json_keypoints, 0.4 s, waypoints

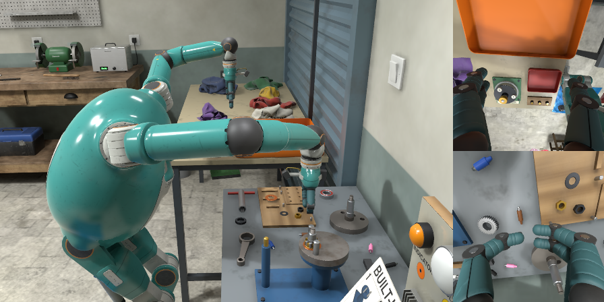R 587 -155 83, 2 -2 -100, 14 99 -2, 13, tips 0 -15 129, 12 14 130, -12 15 131. L 362 499 253, 1 0 -100, 0 -100 0, 126, tips 0 75 145, 12 -74 147, -12 -74 147. Base. Camera 344 -1220 726, 0 92 -38, 100 -1 -2
{"right": {"points": [585.0, -152.8, 202.8, 584.8, -171.0, 83.1, 589.2, -138.6, 82.6], "thumb": [0.0, -15.2, 129.3], "index": [11.5, 14.1, 130.4], "middle": [-11.5, 15.0, 131.0]}, "left": {"points": [361.1, 499.4, 372.5, 362.4, 425.8, 252.9, 362.1, 571.9, 252.2], "thumb": [0.0, 75.1, 145.4], "index": [11.5, -74.1, 146.5], "middle": [-11.5, -74.1, 146.5]}, "base": [0.0, 0.0, 0.000]}

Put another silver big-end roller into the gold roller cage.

{"right": {"points": [601.0, -103.6, 177.5, 598.6, -119.5, 57.5, 604.5, -87.3, 57.6], "thumb": [0.0, -15.4, 129.4], "index": [11.5, 13.7, 130.3], "middle": [-11.5, 14.3, 130.9]}, "left": {"points": [361.1, 499.4, 372.2, 362.3, 425.8, 252.6, 362.0, 571.9, 251.9]}, "base": [0.1, -0.2, 0.000]}
